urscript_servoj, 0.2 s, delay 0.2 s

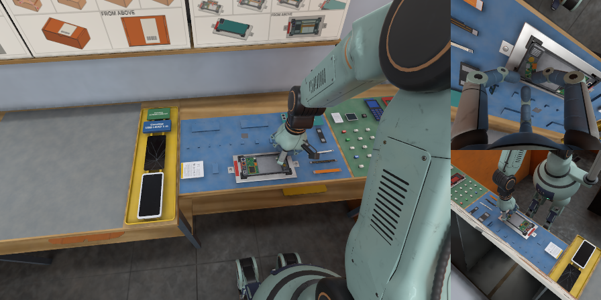R joints 4 22 121 1 30 -94, 389 -31 866, -1 0 -100, 3 100 0, 21, tips 0 -19 133, 16 9 133, -16 9 133. Torso joints 254. Base. Camera 42 203 1488, 53 -6 -85, -10 -99 0
servoj([0.0764, 0.3770, 2.1034, 0.0245, 0.5150, -1.6381])
rq_move(217)
set_thumb([0.000, -0.019, 0.133])
set_index([0.016, 0.009, 0.133])
set_middle([-0.016, 0.009, 0.133])
set_torso([0.254])
set_base([0.000, 0.000, 0.0000])

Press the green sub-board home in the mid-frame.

servoj([0.0765, 0.3684, 2.1053, 0.0158, 0.5133, -1.5815])
rq_move(155)
set_thumb([0.000, -0.036, 0.138])
set_index([0.035, 0.020, 0.142])
set_middle([-0.036, 0.020, 0.142])
set_base([0.000, 0.000, 0.0001])
